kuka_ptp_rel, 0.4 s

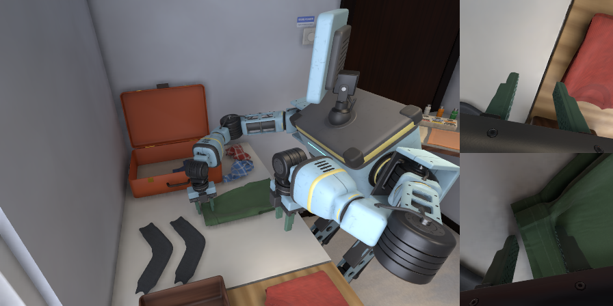R joints 111 33 -93 82 88 -84 -36, 565 -193 15, -9 1 -100, -99 9 9, 47. L joints 137 40 -93 124 -74 89 -96, 395 140 197, 0 -1 -100, 0 100 -1, 44. Torso joints 367. Base. Camera 720 636 773, -27 -82 -50, -94 33 -3

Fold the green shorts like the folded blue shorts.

R: PTP_REL {A1 -0.52, A2 1.88, A3 -0.03, A4 4.73, A5 -0.78, A6 0.27, A7 2.90}
R: GRIP(6.5)
L: PTP_REL {A1 -0.04, A2 -0.02, A3 -0.02, A4 -0.14, A5 -0.02, A6 0.01, A7 -0.12}
